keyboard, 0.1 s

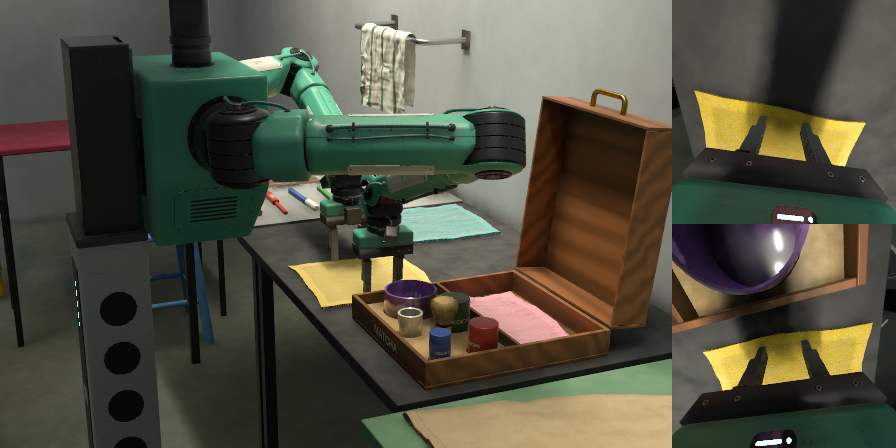R 83 705 1812, -2 100 3, -96 -1 -29, 50. L 19 704 2013, 1 100 -3, 95 0 31, 50. Base. Camera 732, 0 30 95, 100 1 0

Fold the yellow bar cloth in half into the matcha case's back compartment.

R> f1 L> f1
